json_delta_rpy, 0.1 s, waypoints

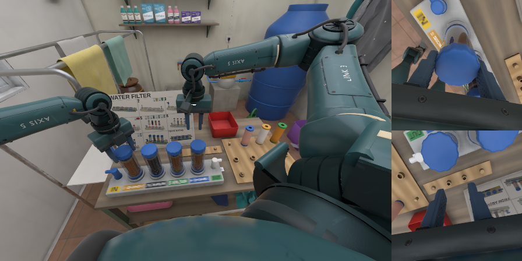R 414 -258 243, 0 0 -100, 57 82 0, 34. L 487 -2 187, 0 0 -100, 33 -94 0, 57. Base. Head -35 42. Camera 97 -47 561, 61 -42 -67, -57 -82 0

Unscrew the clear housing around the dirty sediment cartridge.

{"right": {"position": {"x": 0.4, "y": -0.6, "z": -0.3}, "rotation": {"roll": -0.1, "pitch": -0.3, "yaw": 0.4}}, "left": {"position": {"x": 3.3, "y": -1.4, "z": -0.3}, "rotation": {"roll": 0.0, "pitch": 0.0, "yaw": 50.3}, "grip": 0.43}, "base": {"forward": -0.2, "left": 0.2, "turn_left": 0.0}, "head": {"pan": 0.8, "tilt": -0.2}}
